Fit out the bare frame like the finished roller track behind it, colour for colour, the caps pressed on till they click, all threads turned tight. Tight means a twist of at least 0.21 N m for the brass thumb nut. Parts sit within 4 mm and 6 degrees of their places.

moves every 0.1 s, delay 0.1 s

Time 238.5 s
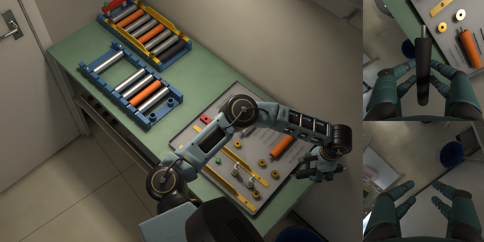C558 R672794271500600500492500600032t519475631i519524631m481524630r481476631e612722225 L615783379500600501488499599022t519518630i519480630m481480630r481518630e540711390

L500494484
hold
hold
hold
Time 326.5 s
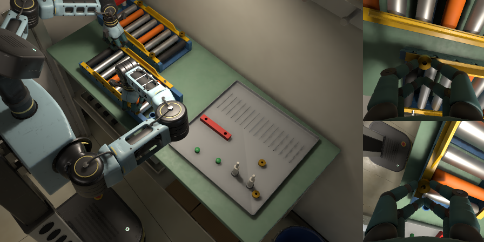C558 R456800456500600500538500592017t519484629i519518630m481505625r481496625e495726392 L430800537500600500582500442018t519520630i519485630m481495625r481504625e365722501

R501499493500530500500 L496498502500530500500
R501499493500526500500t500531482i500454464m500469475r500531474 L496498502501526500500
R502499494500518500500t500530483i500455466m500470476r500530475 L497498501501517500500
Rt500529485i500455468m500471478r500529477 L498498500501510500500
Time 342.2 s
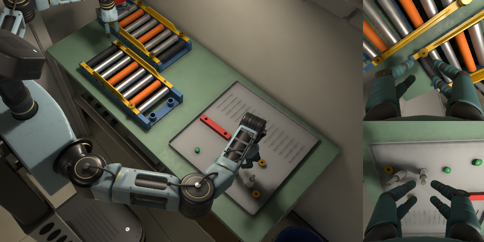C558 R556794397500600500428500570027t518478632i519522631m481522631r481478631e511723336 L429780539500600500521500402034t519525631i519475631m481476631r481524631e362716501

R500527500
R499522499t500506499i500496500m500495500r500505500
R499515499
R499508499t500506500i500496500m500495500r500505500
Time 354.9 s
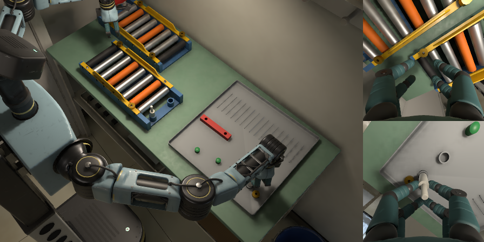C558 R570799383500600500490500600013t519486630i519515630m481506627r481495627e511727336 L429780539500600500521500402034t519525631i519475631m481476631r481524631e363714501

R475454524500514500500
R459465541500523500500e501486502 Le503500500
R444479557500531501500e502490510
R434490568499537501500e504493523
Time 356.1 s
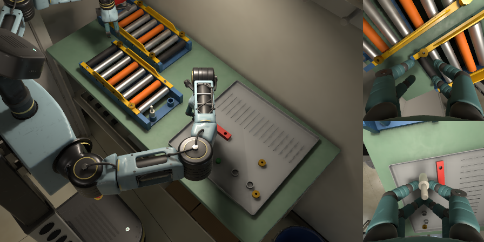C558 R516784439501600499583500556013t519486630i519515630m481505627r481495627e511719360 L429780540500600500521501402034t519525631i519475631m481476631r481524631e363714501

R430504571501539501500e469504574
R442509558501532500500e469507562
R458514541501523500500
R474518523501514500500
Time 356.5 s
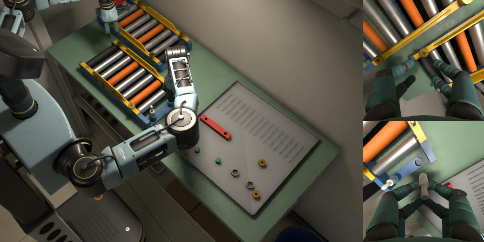C558 R496786461500600499598500519013t519486630i519515630m481505627r481495627e502720383 L428781540500600500521500402034t519525631i519475631m481476631r481524631e362715501

R487517510
R494513503
hold
R499502500501501500500
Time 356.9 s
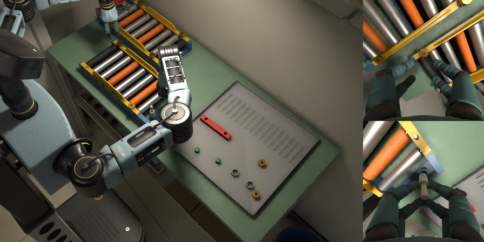C558 R491791465500600499599500510013t519486630i519515630m481505627r481495627e498723389 L429780540500600500521500402034t519525631i519475631m481476631r481524631e362715501

R499500499
hold
hold
R501500498501500499500
R501501498
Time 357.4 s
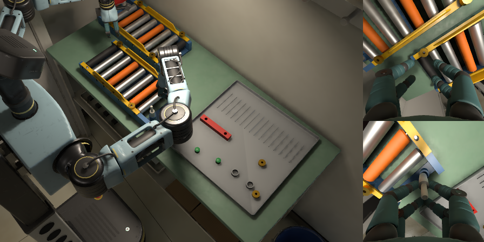C558 R491791465500600500600500510013t519486630i519515630m481505627r481495627e498723389 L429781540500600500521500402034t519525631i519475631m481476631r481524631e362715501

R501504498501500498500
R500507498501500498500
R500510499501500498500
R500512499
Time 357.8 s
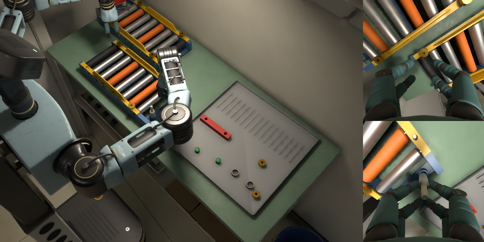C558 R491793465502600501600498510013t519486630i519515630m481505627r481495627e498724389 L429781540500600500521500402034t519525631i519475631m481476631r481524631e362715501

R500511499
R500508498
hold
hold
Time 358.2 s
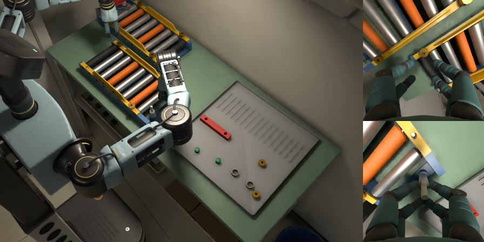C558 R491796465503600501599497510013t519486630i519515630m481505627r481495627e498725389 L429781540500600500521500402034t519525631i519475631m481476631r481524631e362715501

hold
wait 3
R501499498
hold
hold
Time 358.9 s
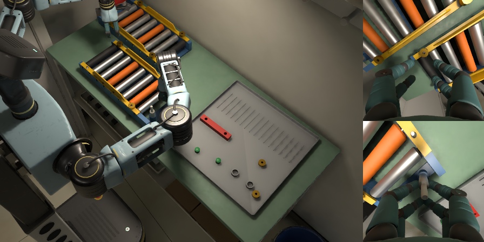C558 R491797465503600501599497510013t519486630i519515630m481505627r481495627e498726389 L429781540500600500521500402034t519525631i519475631m481476631r481524631e362715501

hold
R500502498
R500505498
R500509498
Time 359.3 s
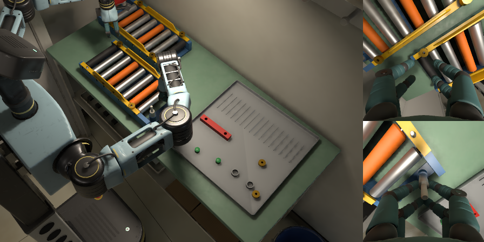C558 R491797465503600501599497510013t519486630i519515630m481505627r481495627e498726389 L429781540500600500521500402034t519525631i519475631m481476631r481524631e362715501

R500512498
R500512498
R500510498t500511496i500480491m500489494r500511494
R500507498t500504499i500493498m500496498r500504498
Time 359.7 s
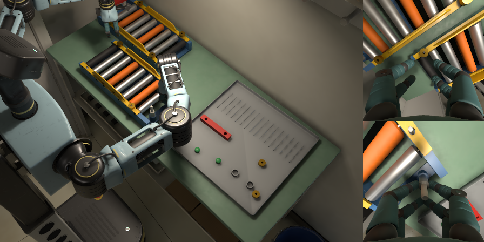C558 R491801465503600501599497510013t519486630i519515630m481505627r481495627e498728389 L429781540500600500521500402034t519525631i519475631m481476631r481524631e362715501

Rt500499500i500501500m500501500r500499500
R500502499t500497500i500503500m500503500r500497500
R500499499t500496500i500505500m500505500r500496500
R500487499
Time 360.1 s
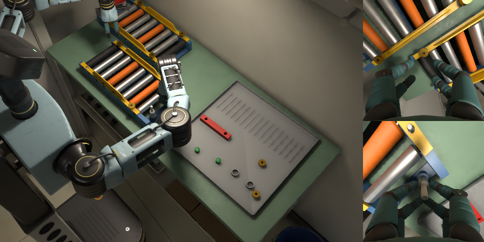C558 R491802465503600501599497510019t519483630i519518630m481508628r481492628e498728389 L429780540500600500521500402034t519525631i519475631m481476631r481524631e362715501

R500472498t500496500i500505500m500509501r500492501
R500454498t500497500i500502500m500510502r500490502e504477497
R504443495500498500500t500497501i500502501m500510503r500490503e506472495
R522448487500489500500m500507502r500492502e510475487
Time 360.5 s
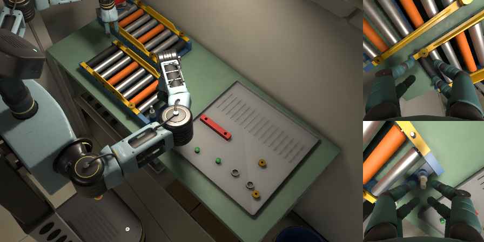C558 R492793465503600502599497510027t519479630i519522630m481517629r481484629e498725389 L429781540500600500521500402034t519525631i519475631m481476631r481524631e362715501

R544462477499478501500m500505501e514482478
R568479466498467501500t500499500m500503501r500496501
R583490458498460501500
R590496455498456501500
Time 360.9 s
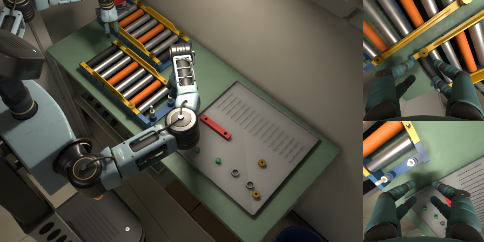C558 R506781458502600501594498534030t519477631i519523631m481522631r481478631e503718382 L428781540500600500521500402034t519525631i519475631m481476631r481524631e362716501

R586502456499457501500
R565515465499467501500e505510486
R541529477499479500500e501512496
R520543488499489500500
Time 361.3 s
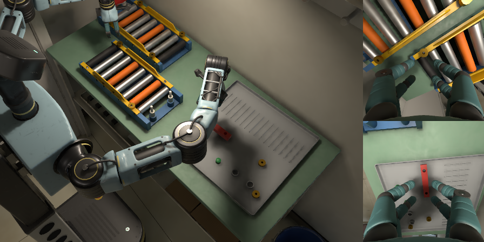C558 R531783446499600501572500570030t519476631i519523631m481523631r481477631e507720373 L429780539500600500521500402034t519525631i519475631m481476631r481524631e362716501

R508551495
R502551498
R500546499
R499532499501500499500
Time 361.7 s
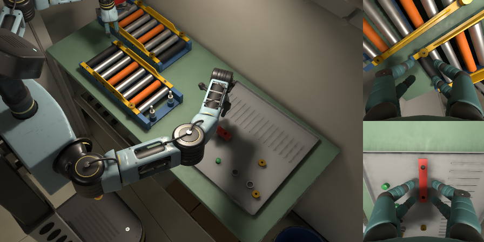C558 R535798444499600500567501574030t519476631i519523631m481523631r481477631e506727374 L429781540500600500521500402034t519525631i519475631m481476631r481524631e362715501

R499518499
hold
hold
R499500499
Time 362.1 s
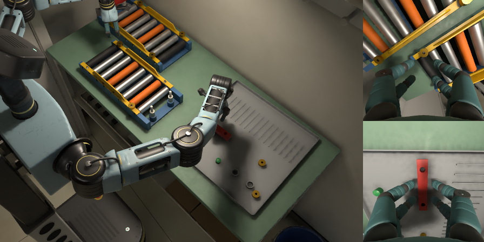C558 R535805444500600500567500574030t519476631i519523631m481523631r481477631e506731375 L429780540500600500521500402034t519525631i519475631m481476631r481524631e362715501

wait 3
R498499498
R498501498
R497509498
R497518498
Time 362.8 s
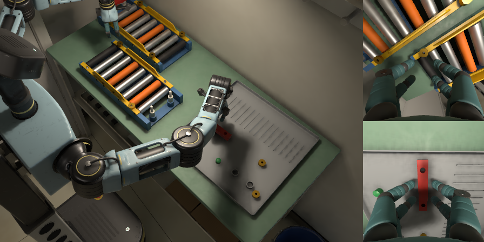C558 R534805444500600500567500574030t519476631i519523631m481523631r481477631e506731375 L429780540500600500521500402034t519525631i519475631m481476631r481524631e362715501

R498523499499500500500
R498523499t500505500i500494500m500495500r500505500
R499517499
Rt500505500i500494500m500495500r500505500
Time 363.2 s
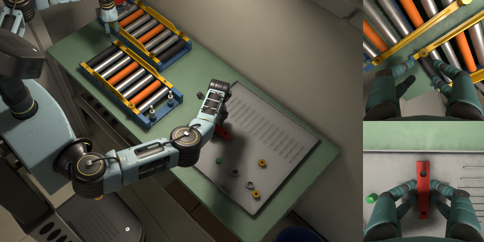C558 R534812444500600499567501574026t519479631i519521631m481521631r481478631e504734377 L429780540500600500521500402034t519525631i519475631m481476631r481524631e362715501

Rt500505500i500495500m500495500r500505500
R499501498t500506498i500490496m500490497r500509497
Rt500517492i500473486m500474487r500526487
Rt500527485i500460473m500460474r500539475
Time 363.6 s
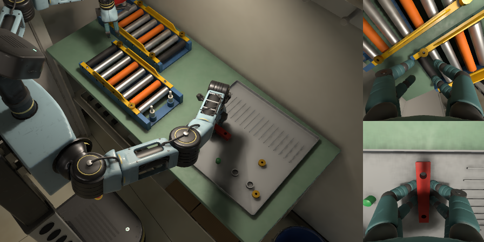C558 R534814444500600499567500574019t519482631i519518631m481518631r481482631e504735377 L429780540500600500521500402034t519525631i519475631m481476631r481524631e362715501

Rt500529484i500458470m500459471r500541472
hold
R499495499i500459471
R499487499m500460472
R499471499e505484496
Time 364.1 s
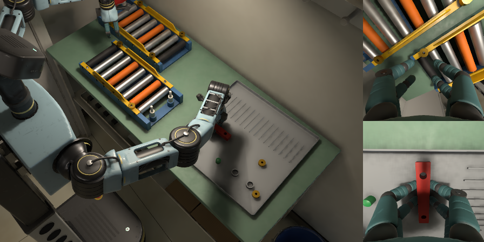C558 R534813444500600499567501574017t519483630i519516631m481517630r481483630e504735377 L429781540500600500521500402034t519525631i519475631m481476631r481524631e362715501

R499453499e507476491
R490439501501492500500e510469491
R473431505500479500500
R451434512500461500500
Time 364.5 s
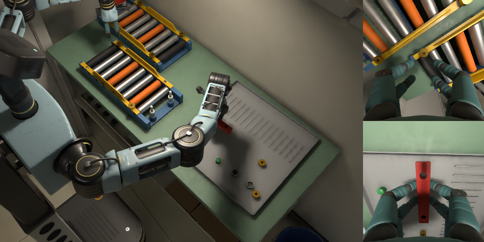C558 R533799445500600500564500577017t519483630i519516631m481517630r481483630e506729374 L429781540500600500521500402034t519525631i519475631m481476631r481524631e362715501

R430443518500444500500
R415459522499431500500e495483512
R407476523499424500500e491489521
R406491523499423501500e486494531
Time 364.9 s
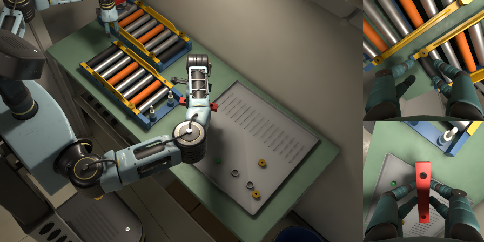C558 R511782451501600500510500599017t519483630i519516631m481517630r481483630e507720373 L429780540500600500521500402034t519525631i519475631m481476631r481524631e362715501

R410503522499427501500
R426511518499440501500
R449515512500459501500
R472514506500477501500
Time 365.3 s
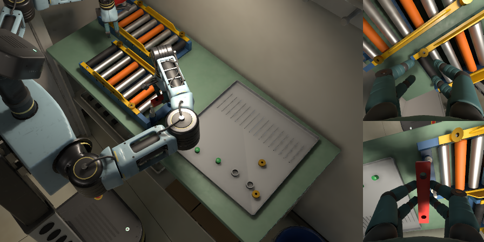C558 R485783457501600499439501579017t519483630i519516631m481517630r481483630e503719382 L428781540500600500521500402034t519525631i519475631m481476631r481524631e362715501

R487510501
R495505499
hold
hold
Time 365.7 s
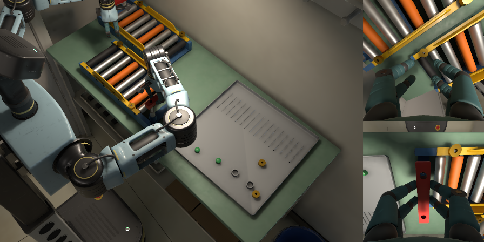C558 R480786459500600499429501570017t519483630i519516631m481517630r481483630e501721385 L429780540500600500521500402034t519525631i519475631m481476631r481524631e362715501

R500500499
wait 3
R501500498501500500500
R501502498
R501505498501499500500
